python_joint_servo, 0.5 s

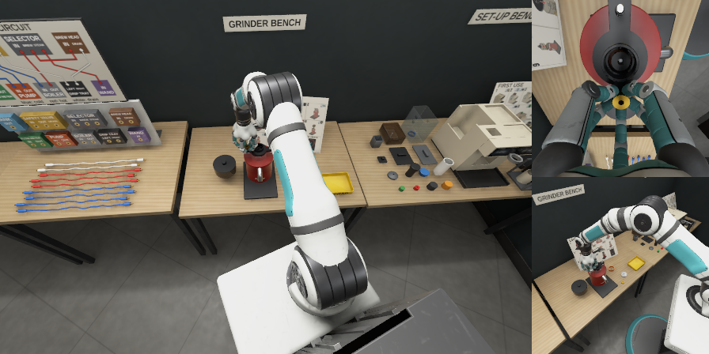R joints 5 56 75 0 50 -111, 707 -59 220, 0 0 -100, -27 96 0, 19, tips 0 -18 146, 18 -6 147, 10 15 146, -9 14 145, -16 -5 146. Torso joints 831. Base. Camera 10 157 1007, 52 -24 -82, -41 -91 0
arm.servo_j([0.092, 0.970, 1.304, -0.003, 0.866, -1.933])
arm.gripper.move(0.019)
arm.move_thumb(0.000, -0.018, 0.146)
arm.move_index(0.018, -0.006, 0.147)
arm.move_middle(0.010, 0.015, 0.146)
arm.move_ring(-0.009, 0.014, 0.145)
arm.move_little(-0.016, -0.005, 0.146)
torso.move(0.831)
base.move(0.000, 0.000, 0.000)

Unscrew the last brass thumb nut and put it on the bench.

arm.servo_j([0.092, 0.962, 1.311, -0.004, 0.866, -2.564])
arm.gripper.move(0.004)
arm.move_thumb(0.000, -0.007, 0.141)
arm.move_index(0.001, 0.000, 0.137)
arm.move_middle(0.008, -0.002, 0.137)
arm.move_ring(-0.006, 0.004, 0.140)
arm.move_little(-0.005, 0.000, 0.140)
